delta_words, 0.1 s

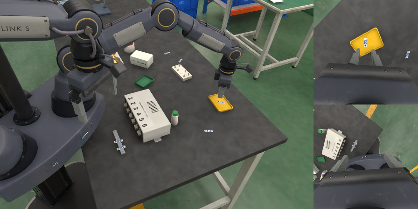R -145 432 443, 0 100 0, -49 0 -87, 110. L 304 719 815, 0 100 0, -24 0 -97, 34. Base. Camera 784, 1 70 71, 100 -1 0

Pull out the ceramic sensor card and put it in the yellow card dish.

R right 0 tipaway 0 L left 13 up 32 near 2 open 26 B500500500
